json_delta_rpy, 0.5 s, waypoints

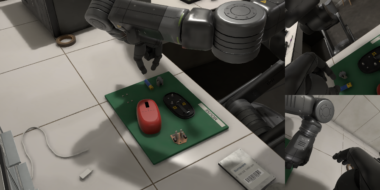R 436 20 1000, 0 0 -100, 100 0 0, 96, tips 15 -12 123, 21 106 124, 4 106 125, -13 107 122, -28 104 102. L 479 135 835, -1 0 -100, 97 24 -1, 5, tips 15 -32 124, 16 -61 125, 6 -44 74, -10 -40 66, -21 -39 59. Camera 681 812 1339, -19 -74 -65, -96 29 -4

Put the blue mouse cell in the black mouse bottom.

{"right": {"position": {"x": 0.0, "y": 0.1, "z": 0.0}, "rotation": {"roll": 0.1, "pitch": 0.0, "yaw": 0.0}}, "left": {"position": {"x": 2.8, "y": -8.5, "z": -36.5}, "rotation": {"roll": -0.1, "pitch": -0.2, "yaw": -5.5}, "thumb": {"thumb_x": -0.1, "thumb_y": -0.4, "thumb_z": 0.1}, "index": {"index_x": -0.4, "index_y": -0.7, "index_z": -0.3}, "middle": {"middle_x": -0.1, "middle_y": 0.2, "middle_z": 0.5}, "ring": {"ring_x": -0.1, "ring_y": -0.2, "ring_z": 0.3}, "little": {"little_x": 0.6, "little_y": 0.0, "little_z": 0.5}}}
